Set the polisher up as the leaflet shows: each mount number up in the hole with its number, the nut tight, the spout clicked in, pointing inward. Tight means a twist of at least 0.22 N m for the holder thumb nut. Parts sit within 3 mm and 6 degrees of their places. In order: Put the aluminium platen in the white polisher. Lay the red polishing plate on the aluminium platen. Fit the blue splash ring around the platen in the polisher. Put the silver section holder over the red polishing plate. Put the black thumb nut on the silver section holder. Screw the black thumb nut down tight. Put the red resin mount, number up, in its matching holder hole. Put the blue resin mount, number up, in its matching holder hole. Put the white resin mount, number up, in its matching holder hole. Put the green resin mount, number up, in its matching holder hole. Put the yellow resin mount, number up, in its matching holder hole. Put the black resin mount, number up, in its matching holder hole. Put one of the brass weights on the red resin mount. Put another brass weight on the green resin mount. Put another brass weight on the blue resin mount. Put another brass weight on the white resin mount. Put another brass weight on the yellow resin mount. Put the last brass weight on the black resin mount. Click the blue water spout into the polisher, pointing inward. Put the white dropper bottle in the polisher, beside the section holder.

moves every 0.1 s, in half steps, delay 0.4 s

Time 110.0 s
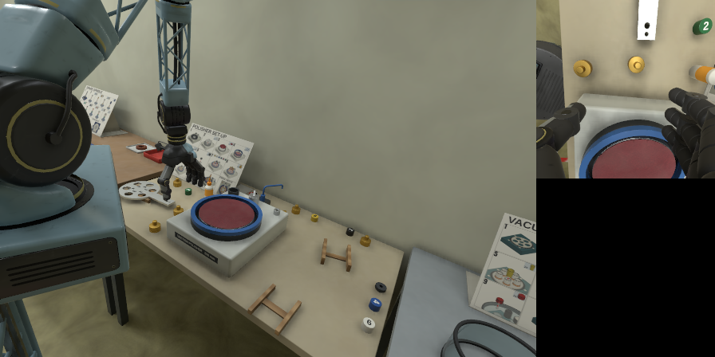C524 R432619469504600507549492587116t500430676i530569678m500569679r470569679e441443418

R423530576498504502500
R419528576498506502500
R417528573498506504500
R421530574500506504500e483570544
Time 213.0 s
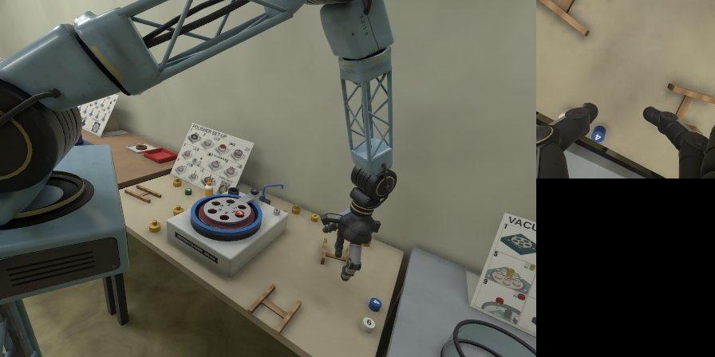C524 R576630402497600504501496600062t500450676i530625657m500535678r470625657e520465369

R549512475t500502499i500500499m500501500r500499500
R524506486500500496500t500505500i500499500m500498500r500499500
Rt500501501i500502498m500509502r500503497
hold
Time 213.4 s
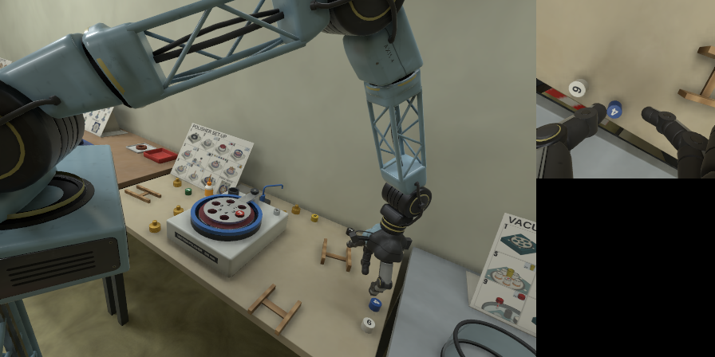C524 R595635393498600504501496600047t500462676i530625657m500532678r470625657e528476362

Rr500502499
R500500502
R500512500
R500532502
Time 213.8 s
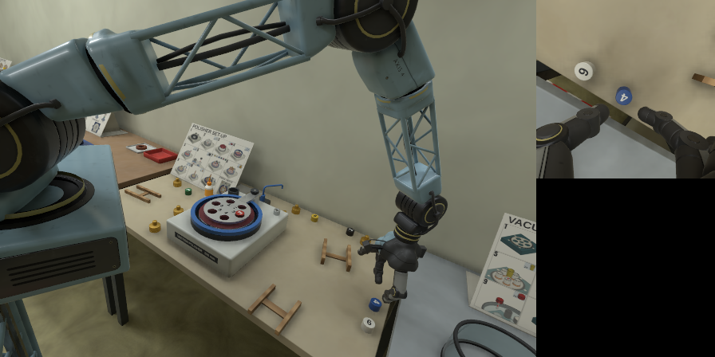C524 R601636389500600504502496600040t500465676i530624657m500529677r470623658e531479359

R498552502
R500558502
R500550500t500504500m500497500
R500536500t500507500m500494500
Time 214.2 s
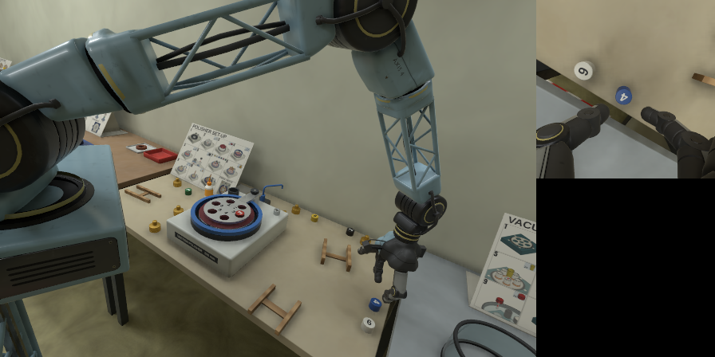C524 R601637389501600504502496600044t500465676i530625657m500532678r470625657e531480360

R498522500t500505500m500490500
R500510500t500505500m500496500
Rt500505500m500496500
Rt500504499m500495499
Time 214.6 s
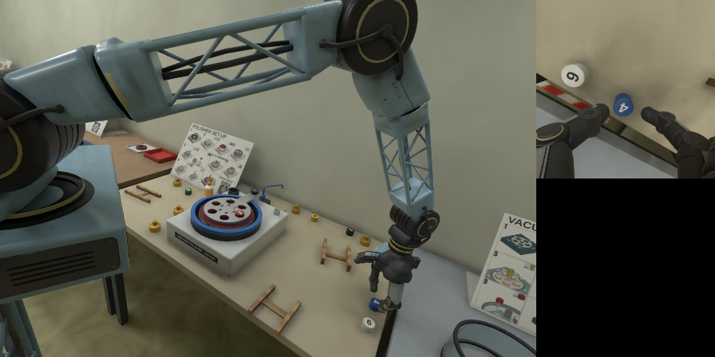C524 R601648389500600504502496600041t500467676i530625657m500531678r470625657e534489361

Rt500511496i500494505m500482494r500496503
Rt500519492i500493506m500470487r500493506
Rt500521491i500493506m500468485r500493506
R500496500t500520492i500492506m500468486r500492506
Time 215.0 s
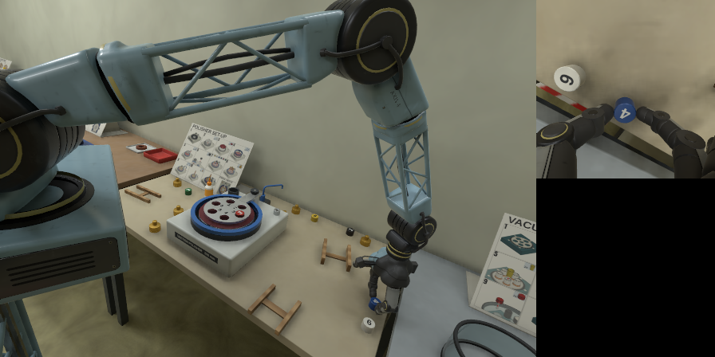C524 R601650389500600504502496600030t500472676i530625657m500525678r470625657e535490361

R500480500i500492506r500492506
R498464500t500520492i500492506m500467485r500492506
R494458501i500492505r500492505
R485466504i500492505r500492505
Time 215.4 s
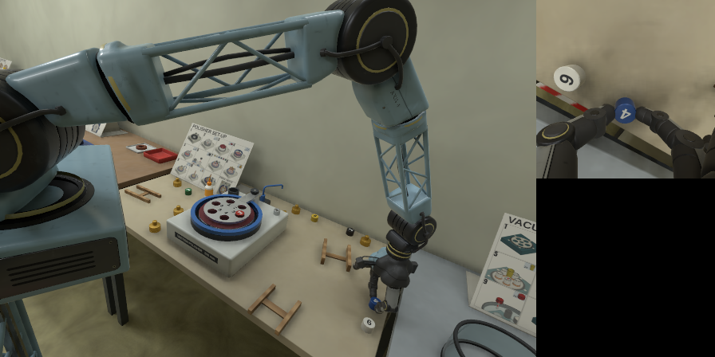C524 R601650389500600504502496600025t500474675i530618662m500523677r470618662e535490361

R462474516i500492505r500492505
R439474525i500492505r500492505
R411472537e459442540
R399468543e453436545
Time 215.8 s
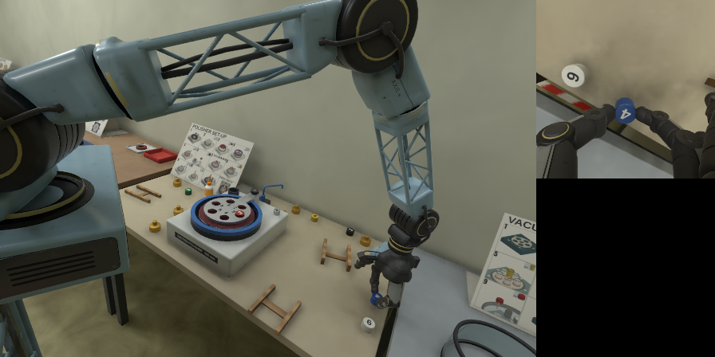C524 R601645389501600504502496600025t500474675i530610669m500523677r470610668e533485361

R390470546
R393468545
R391470544
R392470547
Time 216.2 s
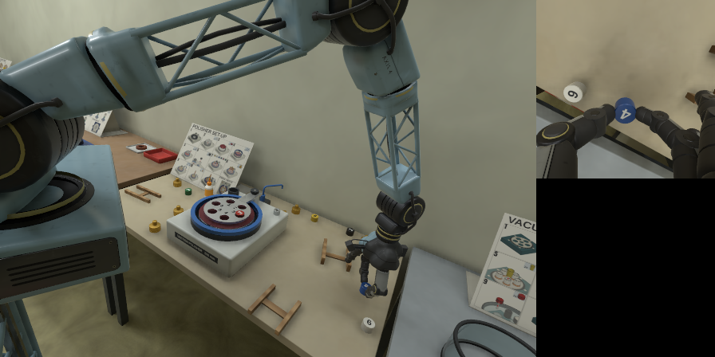C524 R587639395501600504502496600025t500474675i530600675m500523677r470600675e525473367

R390472546
R391472544
R391470544
R390470546
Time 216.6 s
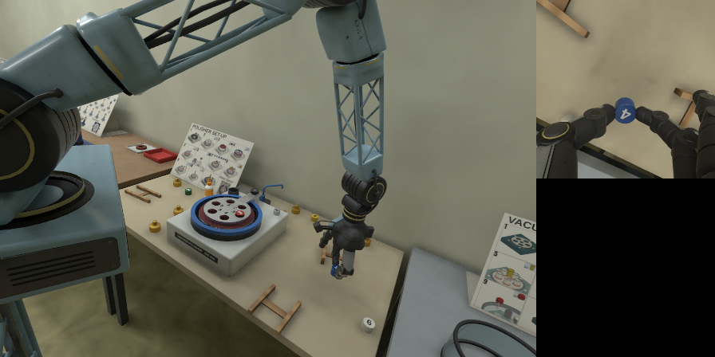C524 R565633404501600504502496600025t500474675i530599675m500523677r470599675e514461375

R390470546
R391472544
R393470545
R393470545
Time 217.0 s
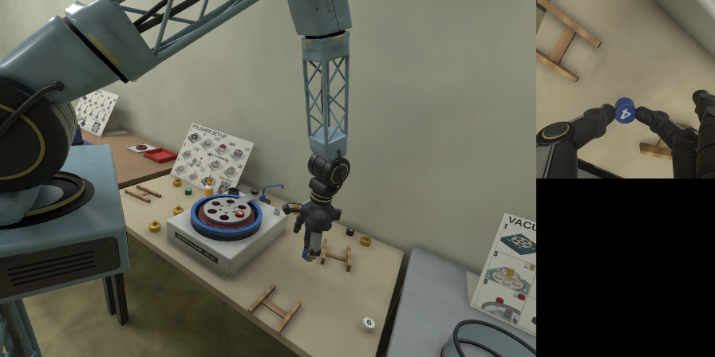C524 R546628412501600504502496600025t500474675i530599675m500523677r470599675e505454381

R392470547
R390472546
R390472546
R391472544
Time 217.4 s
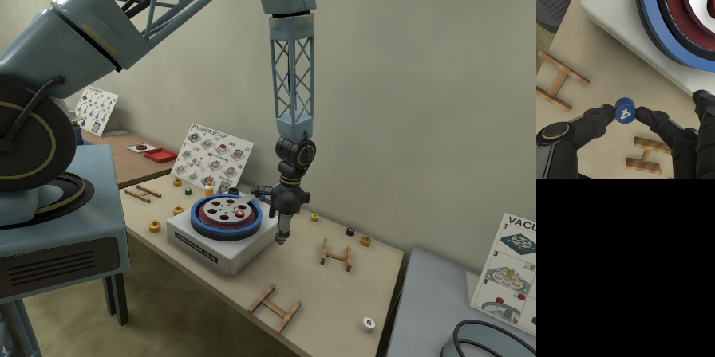C524 R521621422501600504502496600025t500474675i530599675m500523677r470599675e487443391

R397472543
R403474540
R422478532
R443484524
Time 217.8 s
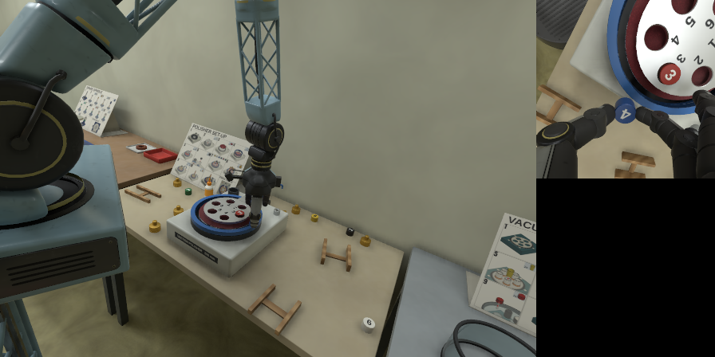C524 R499615431501600504502496600025t500474675i530599675m500523677r470599675e471437397

R472492513
hold
R500500500
hold
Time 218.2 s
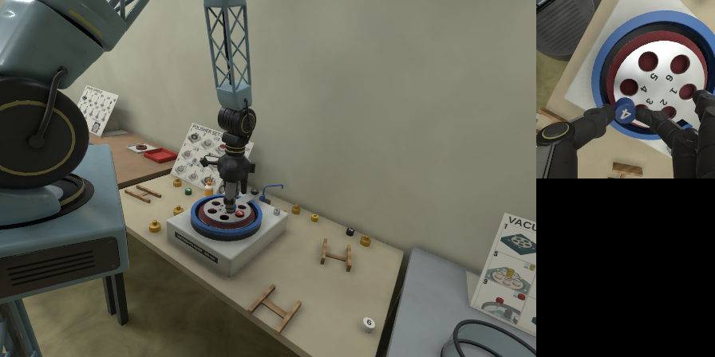C524 R482611438501600503502497600025t500474675i530599675m500523677r470599675e460434400

hold
R502518498504500500500
R502538496
R503544494504500500500
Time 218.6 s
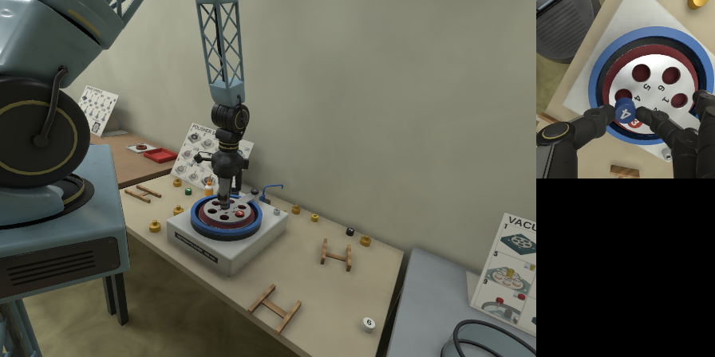C524 R479610439500600503501497600025t500474675i530599675m500523677r470599675e457433401

R500536498
R498524498
R500518500
R500514500
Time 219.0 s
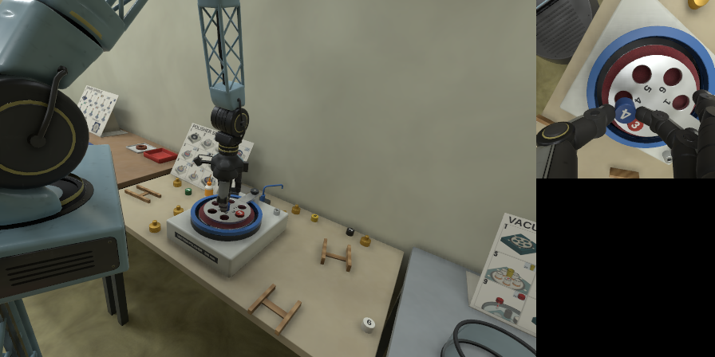C524 R479615439500600505502495600025t500474675i530599675m500523677r470599675e462437403

R500514500
hold
hold
hold
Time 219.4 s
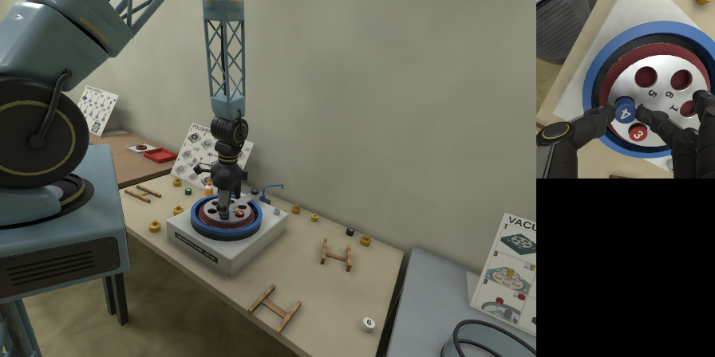C524 R479620439500600506501494600025t500474675i530599675m500523677r470599675e464440406

hold
Rt500510497m500483494
R500498500t500501500m500499500
Rt500499500m500501500
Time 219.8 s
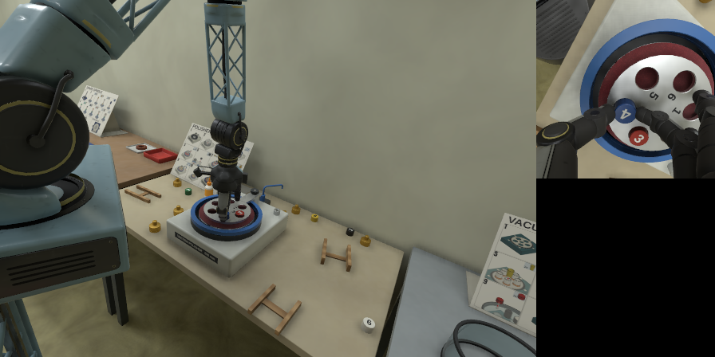C524 R479621439500600506501494600025t500474675i530599675m500523677r470599675e465441407

R500496500
R500496500t500499499m500500499
R500496500
Rt500496500m500503500
Rt500495500m500504500
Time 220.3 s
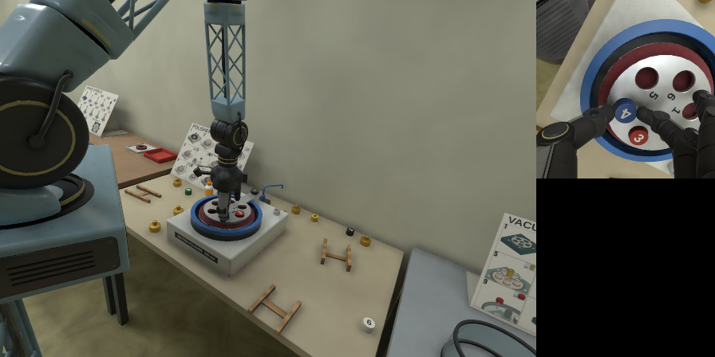C524 R479621439500600506501494600029t500473675i530599675m500525678r470599675e464440406

Rt500496500
Ri500512492m500503500r500512492
Rt500499501i500519488r500519488
R500490500i500519487r500519487
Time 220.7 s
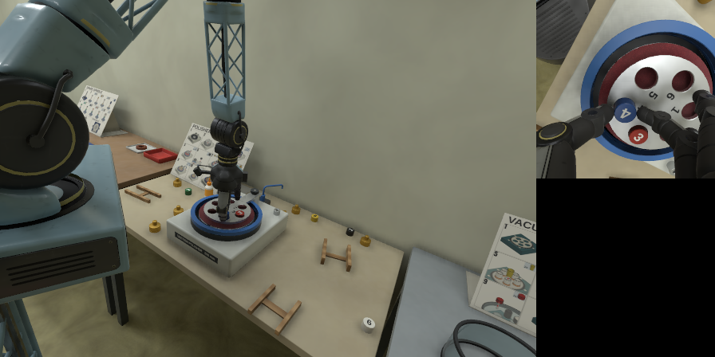C524 R479620439500600506501494600034t500470675i530599675m500527677r470599675e464440406

R500470500i500514489r500514490
R502458496t500498500m500502500
R507458493t500498500i500503497e481472472
R526474485r500505496e499482474
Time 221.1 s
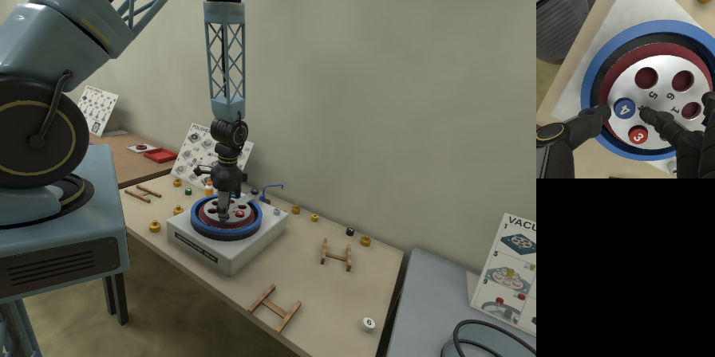C524 R479620439500600506501494600039t500467675i530616664m500530677r470616664e464440406

R549488471i500504497r500505496
R573502454
R589512443
R595520438498500500500i500505496r500502498
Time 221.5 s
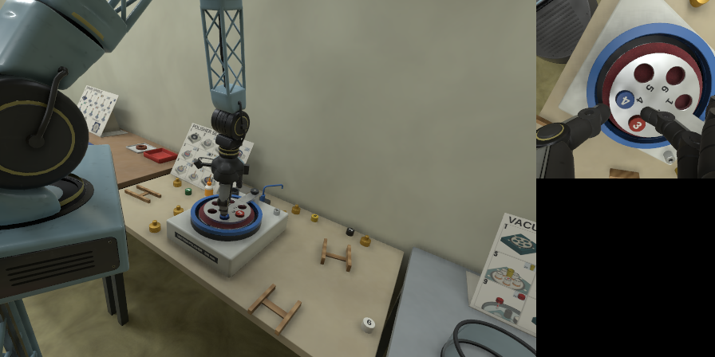C524 R481612438500600506501494600043t500466676i530615665m500532678r470621661e461434400

R599522438i500505495
R599522438
R599522438i500504496
R597524438
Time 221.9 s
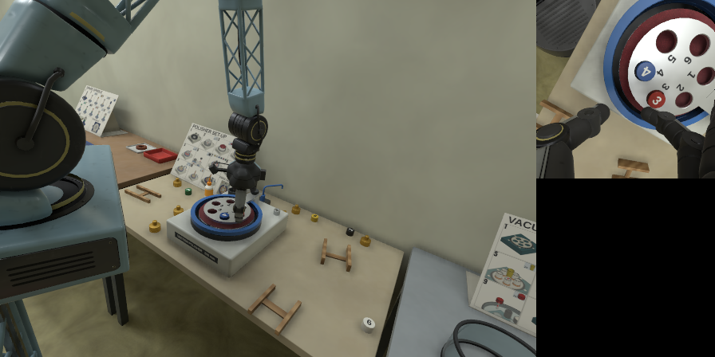C524 R495614429500600506501494600043t500466676i530620661m500532678r470623659e470435395

R597524440
R597524438
R597524438498500500500
R597524438
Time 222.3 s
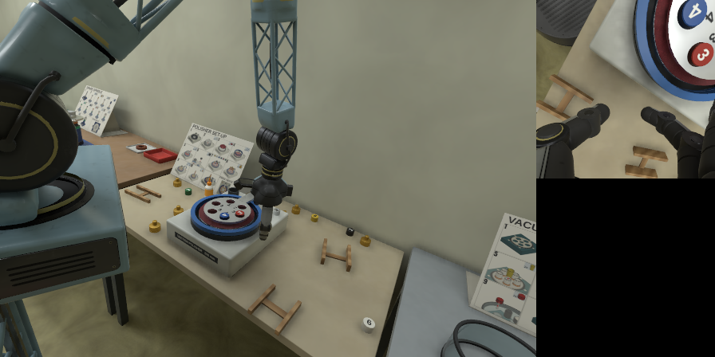C524 R517619416500600505501495600043t500466676i530620661m500532678r470623659e489441384

R597522440
R597522440i500505496e553534458
R597522440e549536459
R597524440e549540457
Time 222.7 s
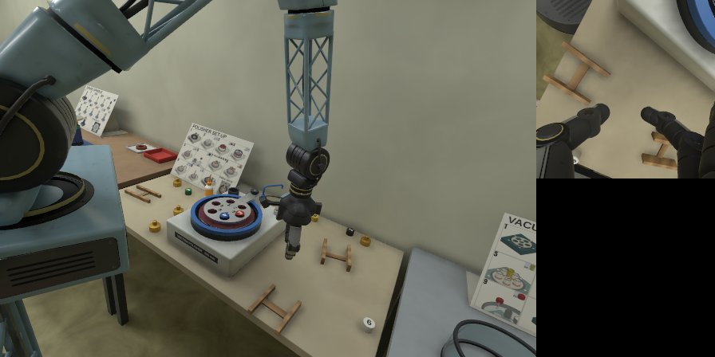C524 R537624403500600505501495600043t500466676i530621661m500532678r470623659e503447374

R597524438i500501499e550542451
R599524438498502498500e548542451
R597524440e547546453
R595522442e543546456
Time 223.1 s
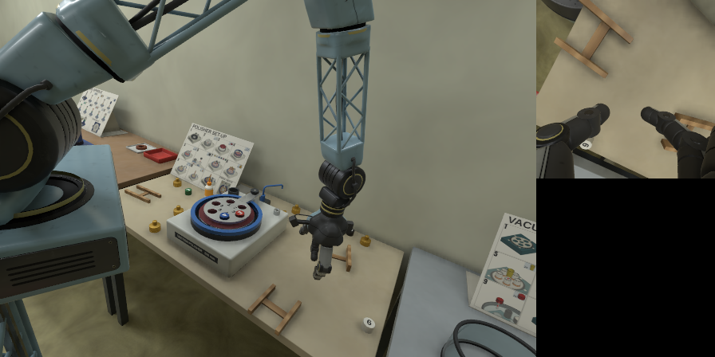C524 R556628392500600505501495600043t500466676i530625657m500532678r470623659e513455365

R591522442e539544458
R578520450
R558514464
R536506480
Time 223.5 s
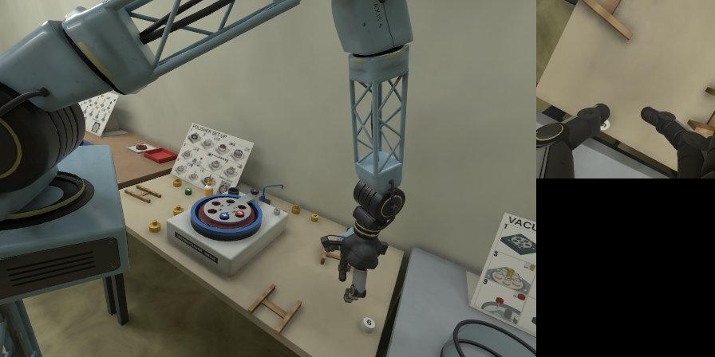C524 R574633381500600504502496600043t500466676i530625657m500532678r470623659e521461357

R515502490
hold
R500500500
hold
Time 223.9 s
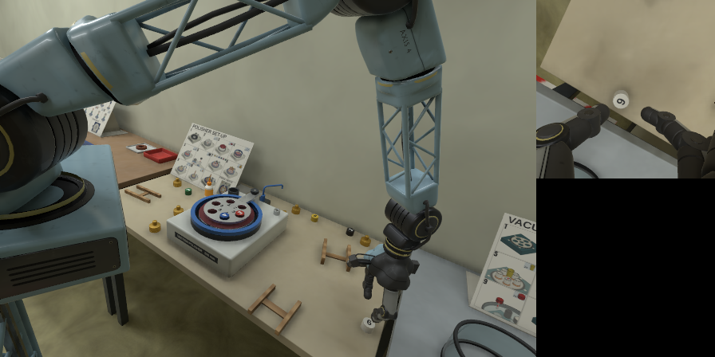C524 R588636372500600504502496600043t500466676i530625657m500532678r470623659e528470350

R498504500
R500522500
R500544500
R500558500
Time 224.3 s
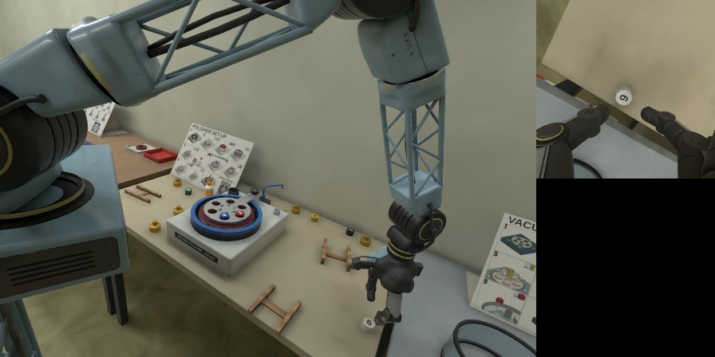C524 R589636371500600504502496600043t500466676i530625657m500532678r470623659e528471349

R498556500t500501500m500499500r500502498
R500542500t500505500m500496500
R500528500t500508500m500492500
R500516500t500501500m500500501r500502498
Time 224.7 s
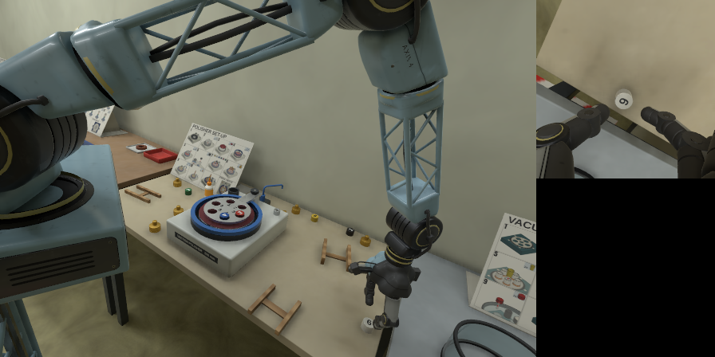C524 R589644371500600504502496600043t500466676i530625657m500532678r470623659e531476349

Rt500506499i500497502m500491498r500501499
Rt500501500i500500499m500499500r500503497
R500500500t500504500i500501499m500496500r500503497
Rt500502500i500502499m500497500
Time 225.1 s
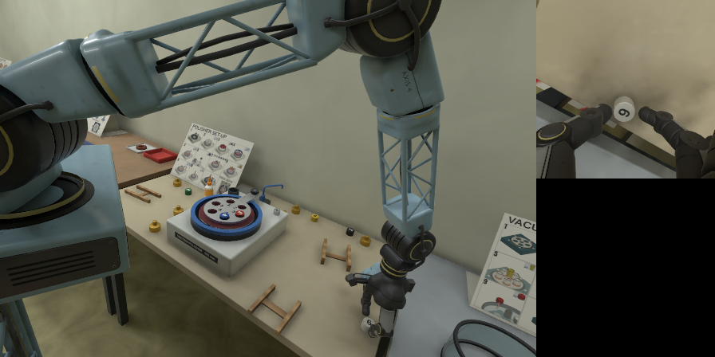C524 R589650371500600504502496600033t500471676i530625657m500527678r470622659e534481350

Rt500511497i500497503m500483495r500500499
Rt500518493i500493506m500471488r500496503
R500490500t500521491i500493506m500468485r500493505
R500470500t500523491i500492506m500468485r500494505
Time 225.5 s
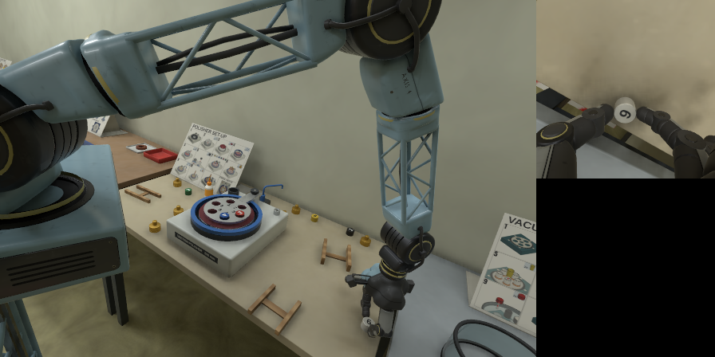C524 R589650371501600504502496600030t500472676i530625657m500525678r470621660e534481350

R498458502500498500500t500522492i500492506m500469486r500496503
R494462503i500492506m500468486
R478472514i500492505r500498501
R459474530500498502500i500492505
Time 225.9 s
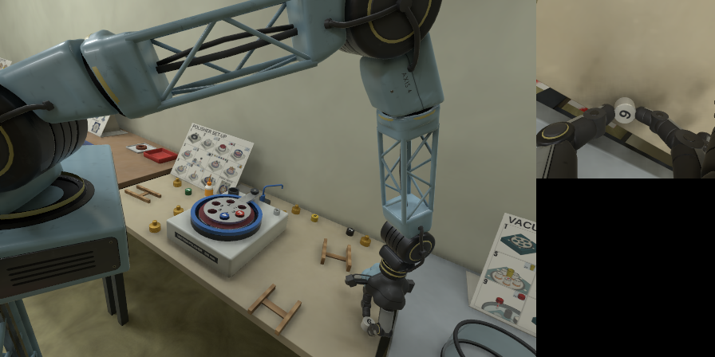C524 R589649371501600504502496600025t500474675i530619662m500522677r470612668e534481350

R436474547500494500500t500521492i500492505m500469486
R421470562500492500500i500492505r500496502
R410470569500492500500t500520493i500492504r500495503
R408468570500492502500
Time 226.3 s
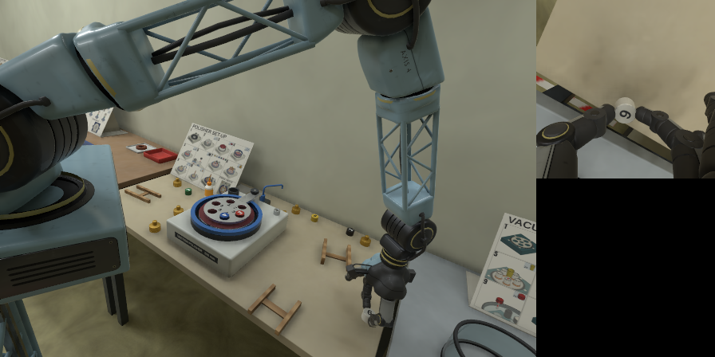C524 R585642374500600504501496600025t500474675i530607670m500523677r470608670e529473351

R408470568500494502500m500470487r500495503
R408470568500494502500i500496501
R406470568500492502500
R408470570500492500500t500519493
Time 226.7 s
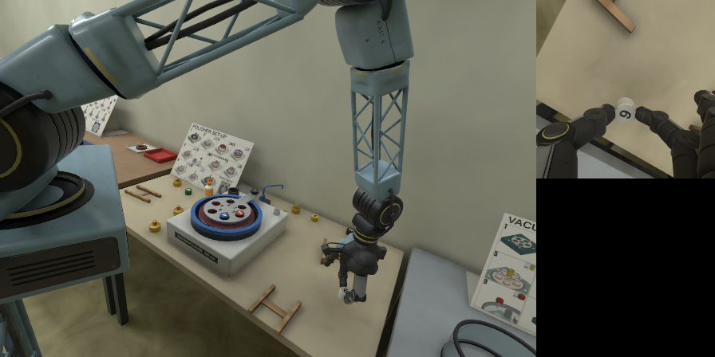C524 R568636387501600504495496600025t500474675i530598675m500522677r470604672e521463360

R408470568500492500500m500471487
R408470568500494502500e437464561
R408470568500492502500e435466557
R406470570500492502500e434468553
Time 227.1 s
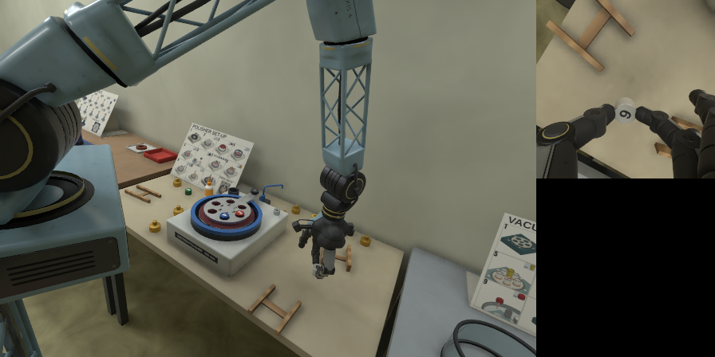C524 R550630401500600504490496599025t500474675i530594676m500523677r470601674e511455371

R406470568500492500500e434470547
R408468570500494500500e433470545
R408470570500492500500
R408470570500492502500
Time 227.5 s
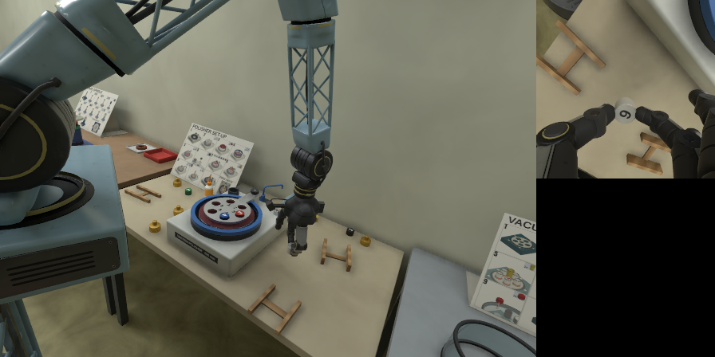C524 R533625413500600504486496599025t500474675i530594676m500523677r470601674e501449380

R408472568500492502500
R408470568500494502500
R406470568500492500500
R408470568500492500500
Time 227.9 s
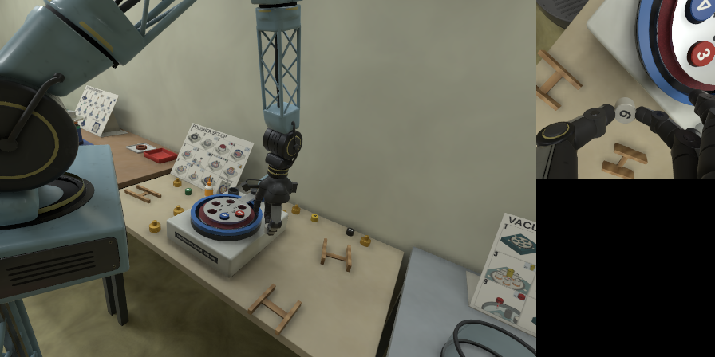C524 R512618428500600504480496598025t500474675i530594676m500523677r470601674e484442392

R408472568500492500500
R408472570500494502500
R408478570500492502500
R410486567500492500500
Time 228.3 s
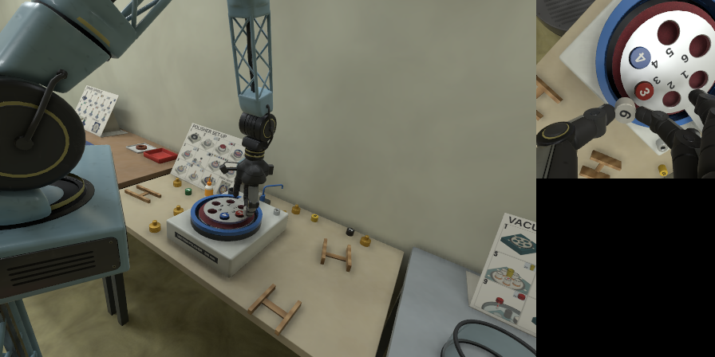C524 R496613440500600504476496597025t500474675i530594676m500523677r470601674e473438397

R426500554500492500500
R449512539502494500500
R474518519
R491512507
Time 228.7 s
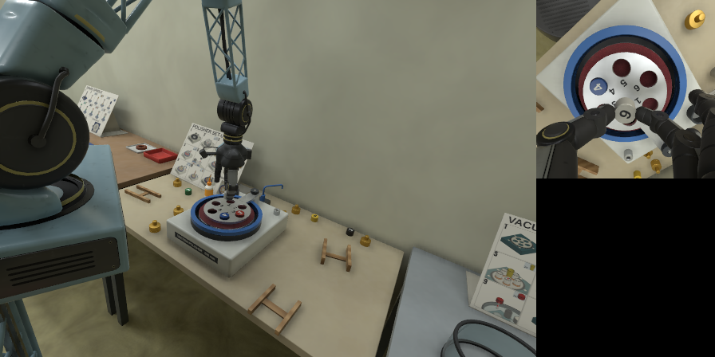C524 R475608455499600503470497595025t500474675i530594676m500523677r470601674e456435404

hold
hold
hold
R502520498498500500500
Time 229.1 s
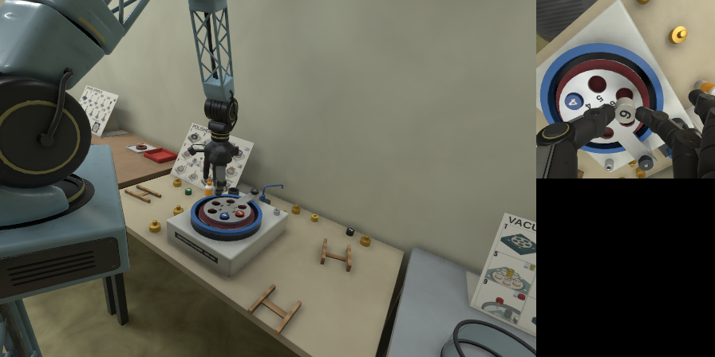C524 R468610461499600504468496595025t500474675i530594676m500523677r470601674e453438409

R502538498496500498500
R500546500
R500536502
R500524498500500498500
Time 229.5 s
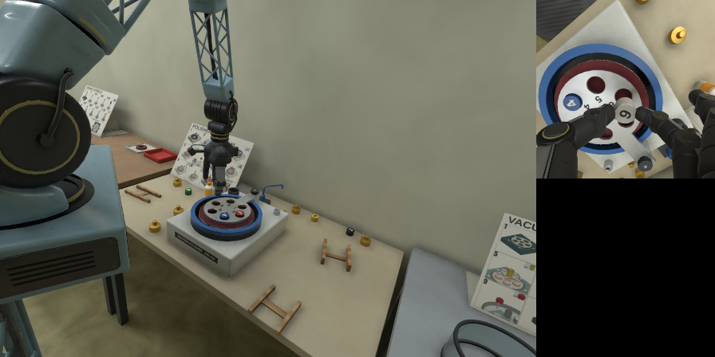C524 R468610461499600504468496595025t500474675i530594676m500523677r470601674e453437408

R502518498
R500516500
R498514500
R500508500
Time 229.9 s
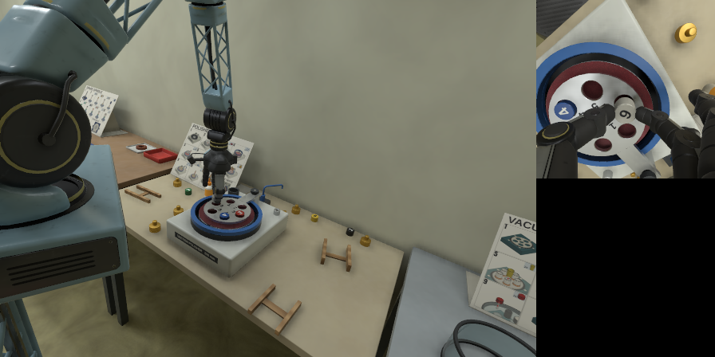C524 R468619461500600502468498595025t500474675i530594676m500523677r470601674e453444415

hold
hold
R500498500t500514495m500478491
Rt500505499m500492498
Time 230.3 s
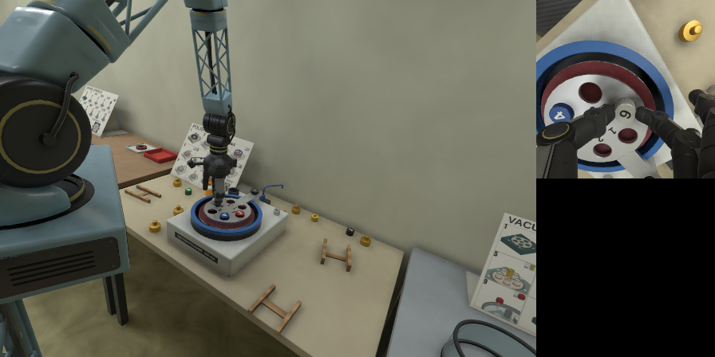C524 R468621461501600502468498595025t500474675i530594676m500523677r470601674e453445417

R500496500t500499500m500500501
R500496500m500501500
R500496500
Rt500499500m500500499
R500498500t500497499i500502499m500502499r500502499
Rt500494500i500511495m500506500r500509495
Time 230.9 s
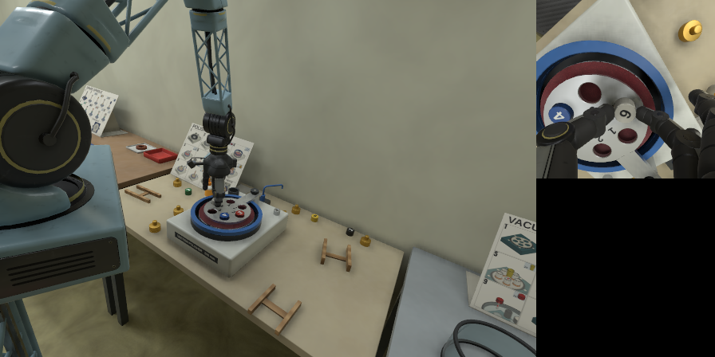C524 R468621461501600502468498595028t500473675i530594676m500524678r470601674e453445417

Rt500494500i500520489m500506500r500513491
Rt500497501r500516489
Ri500516490
R500488500i500512491r500509493
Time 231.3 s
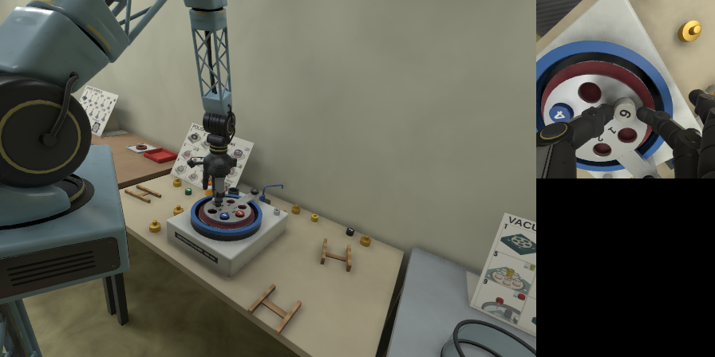C524 R468621461501600502468498595034t500470675i530597675m500527677r470603673e453445417

R500470500i500509492
R498458502500496500500t500499500i500505496m500501500r500505496e485472476
R496462504500490500500r500505496
R486476519500482500500r500505496
